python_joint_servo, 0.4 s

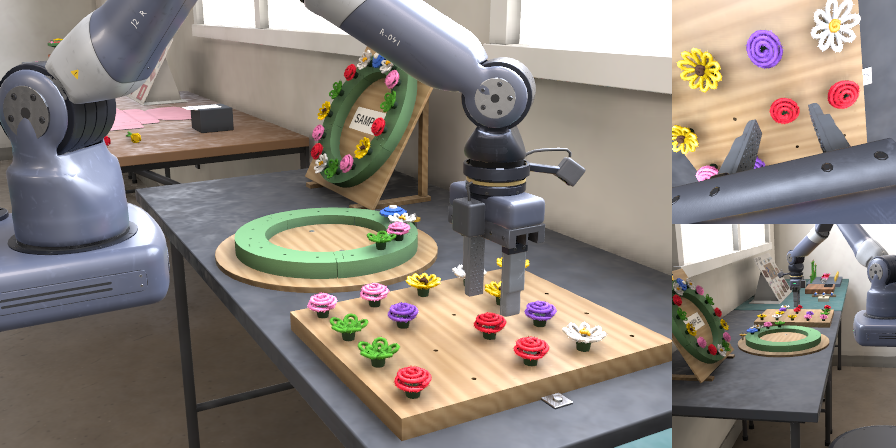R joints 43 55 67 0 57 -43, 463 -374 77, 0 0 -100, 0 -100 0, 56. Torso joints 482. Base. Camera -17 -1006 396, 40 87 -29, 91 -42 -2
arm.servo_j([0.748, 0.967, 1.178, 0.000, 0.995, -0.752])
arm.gripper.move(0.056)
torso.move(0.482)
base.move(0.000, 0.000, 0.000)

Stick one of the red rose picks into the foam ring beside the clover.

arm.servo_j([0.749, 0.996, 1.182, 0.000, 0.961, -0.752])
